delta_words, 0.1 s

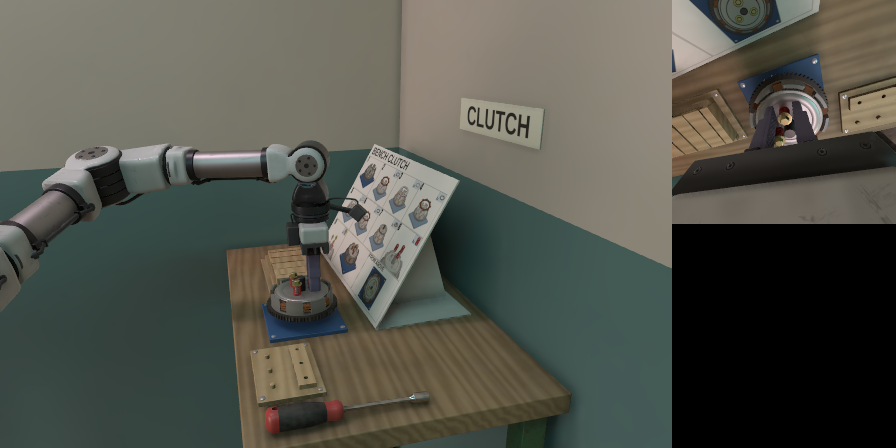R -49 388 851, 0 100 0, 15 0 -99, 24. Base. Camera 464, -1 31 95, 100 2 0

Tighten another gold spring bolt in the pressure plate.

R away 1 ccw 25 close 3 B500500500
